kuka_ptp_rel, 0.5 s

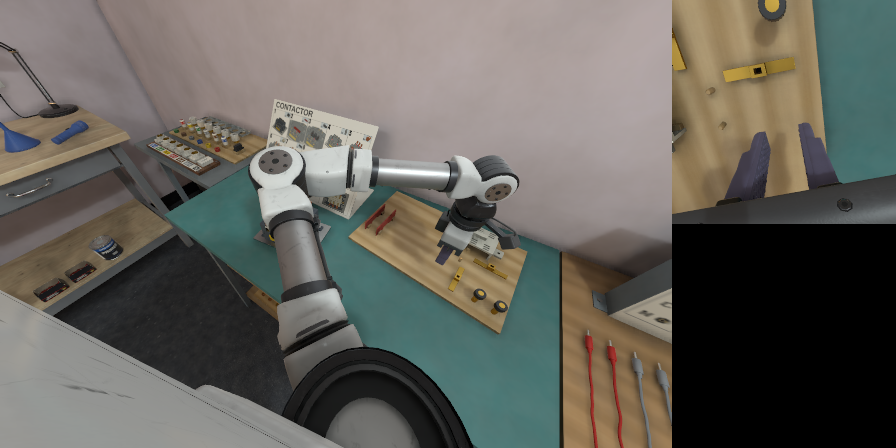R joints -45 102 85 120 77 89 32, 638 -115 95, 0 1 -100, -95 30 0, 28. Torso joints 609. Base. Head 20 47. Camera 245 27 551, 64 23 -73, 34 -94 0

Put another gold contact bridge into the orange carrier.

PTP_REL {A1 8.68, A2 -2.24, A3 5.55, A4 -2.42, A5 4.42, A6 -3.29, A7 -3.36}
